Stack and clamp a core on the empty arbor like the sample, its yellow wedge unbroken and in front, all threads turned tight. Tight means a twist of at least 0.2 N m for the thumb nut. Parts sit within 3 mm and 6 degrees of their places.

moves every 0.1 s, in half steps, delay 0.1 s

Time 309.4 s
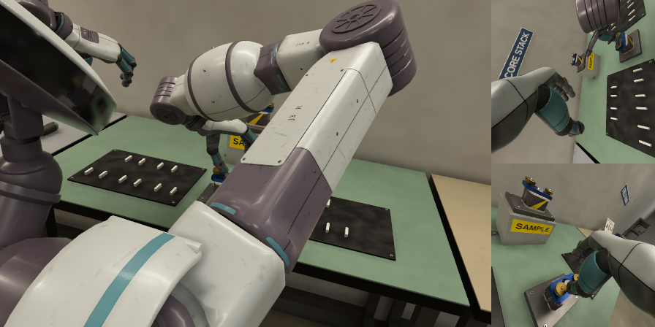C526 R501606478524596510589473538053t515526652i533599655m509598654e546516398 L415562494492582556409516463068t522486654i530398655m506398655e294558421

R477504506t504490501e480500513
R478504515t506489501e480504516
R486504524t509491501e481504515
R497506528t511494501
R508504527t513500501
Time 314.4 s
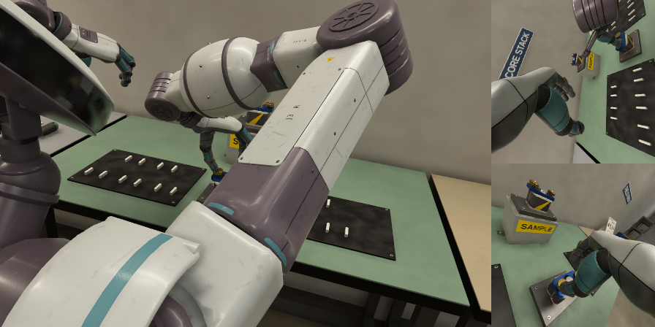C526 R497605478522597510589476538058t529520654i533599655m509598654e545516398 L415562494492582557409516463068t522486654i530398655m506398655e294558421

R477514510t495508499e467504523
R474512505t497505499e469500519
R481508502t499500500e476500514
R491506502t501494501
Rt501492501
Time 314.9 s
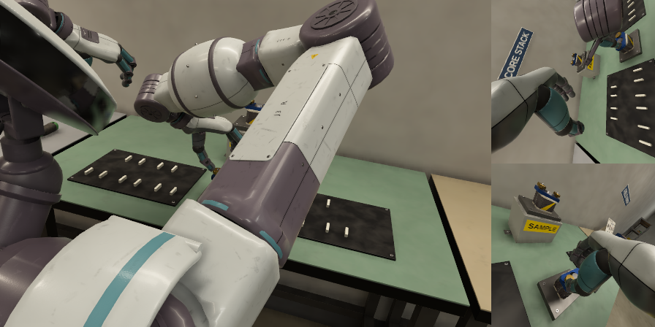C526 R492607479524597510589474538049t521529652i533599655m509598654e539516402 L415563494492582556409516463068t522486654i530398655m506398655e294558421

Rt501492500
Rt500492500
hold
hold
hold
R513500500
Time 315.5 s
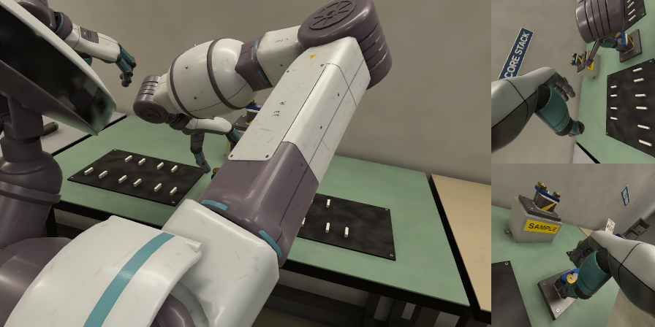C526 R492607479524596510589474538060t521518653i533599655m509598654e539516402 L415562494492582556409516463068t522486654i530398655m506398655e294558421

R525500503501500502500
R524502511
R516502520
R514502524
R520504522t502507500
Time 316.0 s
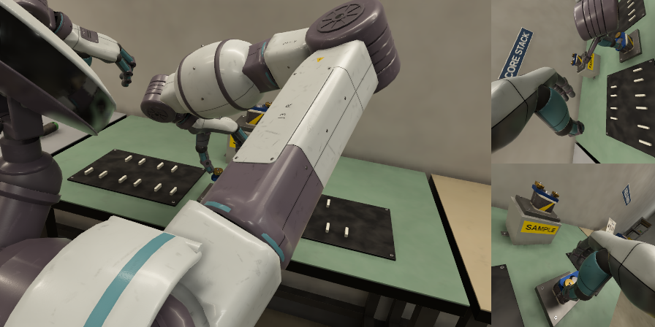C526 R496606481523597510589474538066t520512653i533599655m509598654e542517401 L415562494492582557409516463068t522486654i530398655m506398655e294558421

R527504515t502510500
R531504504t500512500e511498491
R529504492t497512500e513494487
R525502483t492511500
R514502476t489506500
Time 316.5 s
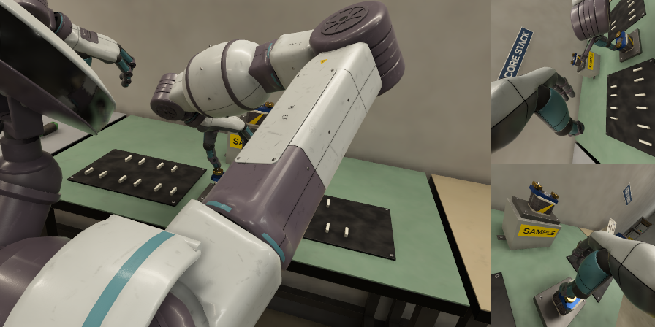C526 R500606484523597510589475537060t530519653i533599655m509598654e544517400 L415563494492582556409516463068t522486654i530398655m506398655e294558421

R506500472499498498500t487503500
R495498474t488496500
R484502480t492493500
R476502489t495490500
R473502498t500491500
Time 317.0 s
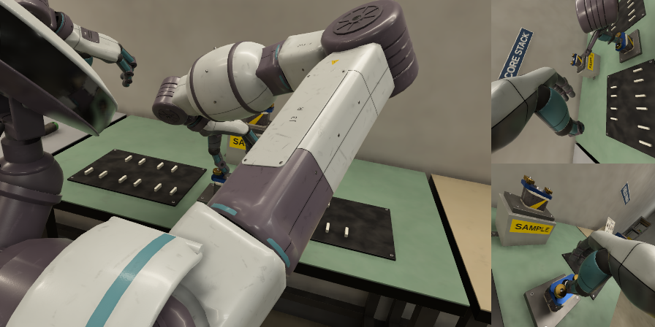C526 R502607479524597511589474537052t516526653i533599655m509598654e546517398 L415562494492582556409516463068t522486654i530398655m506398655e294558421

R474504505t504490500e476496514
R473504511t506490501
R470502511t508491501
R468504508t510494501
R478502502t505500500
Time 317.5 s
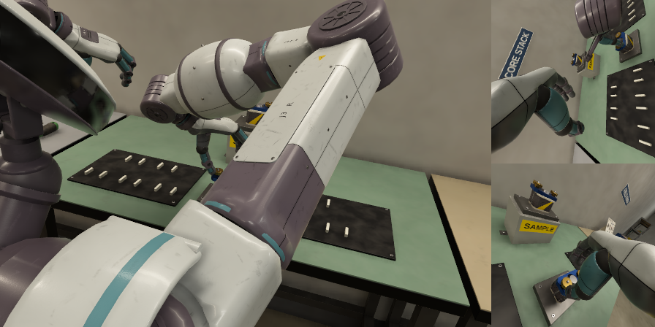C526 R495606479524597510589474538063t517515653i533599655m509598654e541516401 L415562494491582556409516463068t522486654i530398655m506398655e294558421

Rt502503500
Rt500504500
Rt499503500
hold
hold
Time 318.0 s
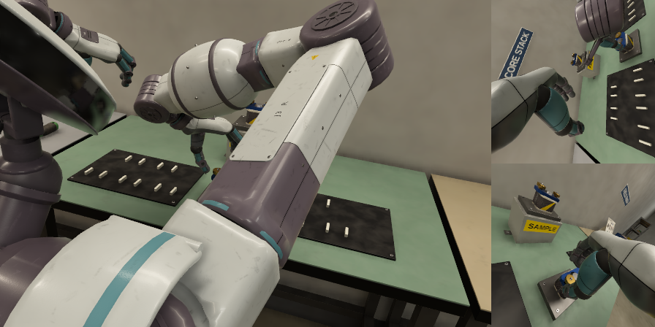C526 R492607479524597510589474538062t522517653i533599655m509598654e539516402 L415562494492582556409516463068t522486654i530398655m506398655e294558421

hold
hold
R500500500498494501500t500503500i500496500m500497500
R500500500497486500500t500507500i500493500m500493500
R500500500496476501500t500510500i500490500m500490500
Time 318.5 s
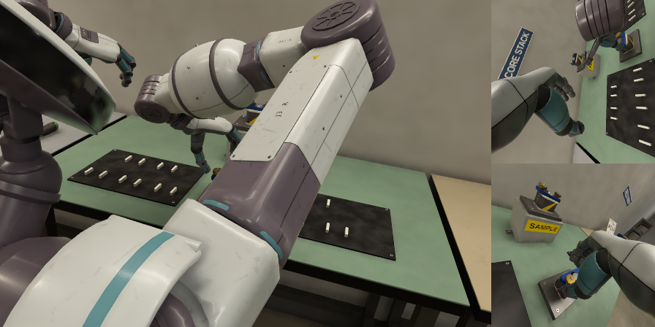C526 R492607479523597510588475540058t521518653i533597655m509597654e540516402 L415563494492582556409516463068t522486654i530398655m506398655e294558421

R499500498494470502500t500511500i500489499m500489500e542510479
R500500497495466504500t500510500i500494500m500490500e559530478
R502502496495464504500t500508500i500494500m500495500e569546478
R502502499494464502500t500502500i500496500m500497500e568546477
R502502499494464502500t500503500
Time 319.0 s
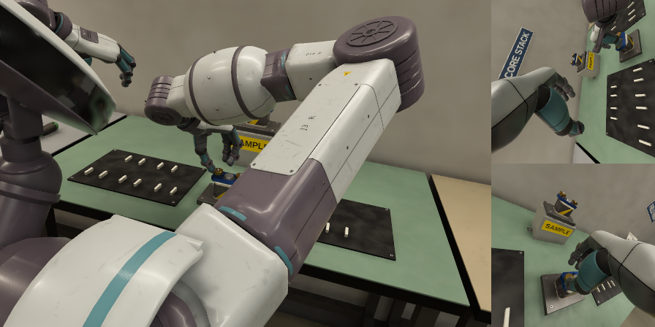C526 R492607479519598512573478565031t522532653i533584655m509583654e552521397 L415563494492582556409516463068t522486654i530398655m506398655e294558421

R502502499495464504500t500503499i500498499m500497499e559538471
R500502497495464504500t500509498i500496499m500495499e562548472
R503504498494464502500t500512497i499494499m500493498
R503502500494464502500t500509498m500496499
R500502500494464505500t499495502i500503501m500504501
